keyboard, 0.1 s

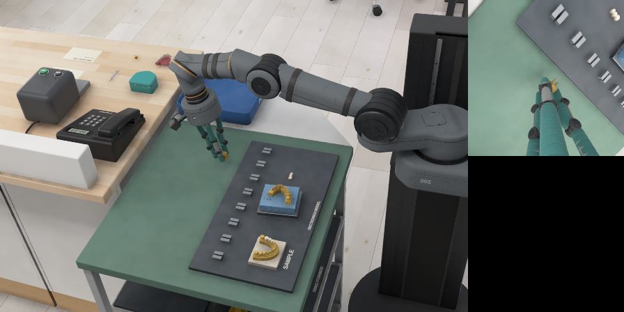R -150 1207 1374, 20 98 -8, 91 -22 -36, 20. Base. Camera 1255, -6 66 75, 100 9 0

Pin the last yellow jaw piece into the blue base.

> d1 r2 s1 k1 q1 j1 x4
